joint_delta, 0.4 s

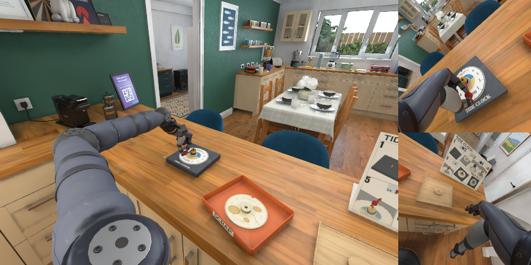R joints 116 29 -82 135 85 -98 105, 368 -50 243, 0 0 -100, 100 0 0, 96, tips 15 -12 123, 21 106 124, 4 106 125, -13 107 122, -28 104 102. L joints 77 102 -83 74 100 -49 -11, 388 734 97, -1 0 -100, -94 -34 1, 5, tips 15 -30 124, 16 -57 126, 7 -44 65, -10 -41 58, -21 -40 53. Torso joints 741. Camera 95 80 548, 44 78 -45, 87 -49 0

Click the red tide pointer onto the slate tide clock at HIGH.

R501500501501502499501500 L507375545323477460477495t501487496i502512496m500499498r499498498l500499498
